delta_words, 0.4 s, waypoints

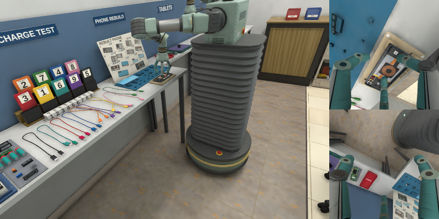R 193 229 1598, 0 100 0, -54 0 -84, 142, tips 0 -82 147, 71 41 147, -71 41 147. L -54 476 1240, -8 100 -2, 89 8 46, 71, tips 0 41 146, 39 -22 146, -39 -22 147. Base. Camera 1310, -4 54 84, 100 8 0

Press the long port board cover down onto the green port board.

R left 3 down 1 tipaway 0 L left 5 up 2 near 3 tipnear 2 ccw 1 tipleft 3 open 14t500521503i500500500m500500500 B500500500
